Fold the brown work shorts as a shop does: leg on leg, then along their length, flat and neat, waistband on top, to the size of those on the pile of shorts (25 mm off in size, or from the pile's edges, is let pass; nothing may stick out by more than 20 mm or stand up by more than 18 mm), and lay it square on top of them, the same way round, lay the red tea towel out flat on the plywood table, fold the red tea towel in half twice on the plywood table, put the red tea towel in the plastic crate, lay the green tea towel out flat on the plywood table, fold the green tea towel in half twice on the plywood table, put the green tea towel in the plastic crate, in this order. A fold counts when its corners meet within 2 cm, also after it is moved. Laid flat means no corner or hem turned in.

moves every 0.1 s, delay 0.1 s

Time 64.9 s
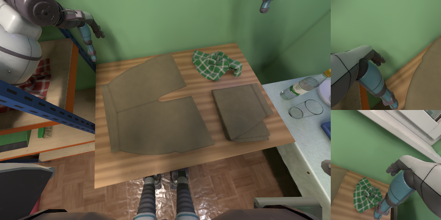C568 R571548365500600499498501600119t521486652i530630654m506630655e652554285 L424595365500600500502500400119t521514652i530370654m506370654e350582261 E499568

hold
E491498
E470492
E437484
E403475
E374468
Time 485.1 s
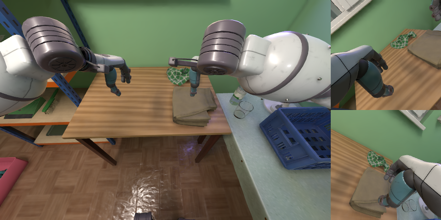C551 R530581346502600509517491598055t521520653i529595655m506596654e636557299 L455581346502600509473509404055t522480653i530404655m506404654e345561269 E500552

B500526501
B500528500
B501529500
B501531500
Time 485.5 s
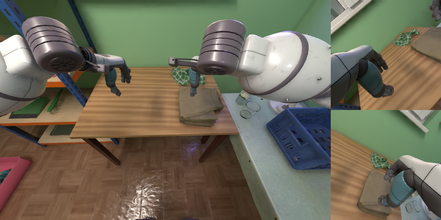C551 R530581346502600509517491598055t521520653i529595655m506596654e636557299 L455581346502600509473509404055t522480653i530404655m506404654e345561269 E500552

B501532501
B500533501
B500534501
B500535500
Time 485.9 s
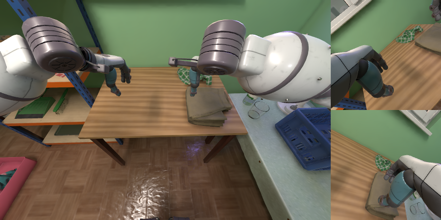C551 R530581346502600509517491598055t521520653i529595655m506596654e634557299 L455581346502600509473509404055t522480653i530404655m506404654e344561269 E500552

B501536500
B501537501
B501539501
B500540501
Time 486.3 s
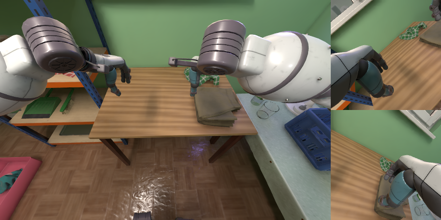C551 R530581346502600509517491598055t521520653i529595655m506596654e635557299 L455581346502600509473509404055t522480653i530404655m506404654e345561269 E500552

B500540501
B500541501
B501541501
B501542500
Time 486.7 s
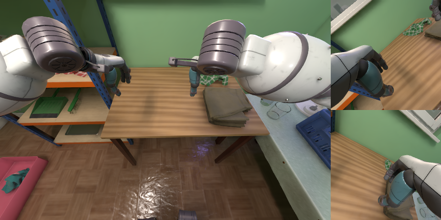C551 R530581346502600509517491598055t521520653i529595655m506596654e636557299 L455581346502600509473509404055t522480653i530404655m506404654e345561269 E500552

B501542501
B500543501
B500544501
B500544500
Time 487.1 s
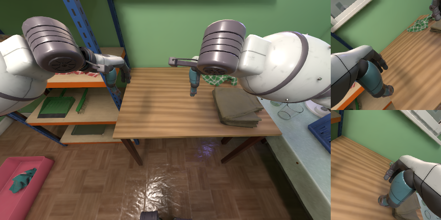C551 R530581346502600509517491598055t521520653i529595655m506596654e636557299 L455581346502600509473509404055t522480653i530404655m506404654e345561269 E500552

B501544501
B501544501
B501544501
B500544501
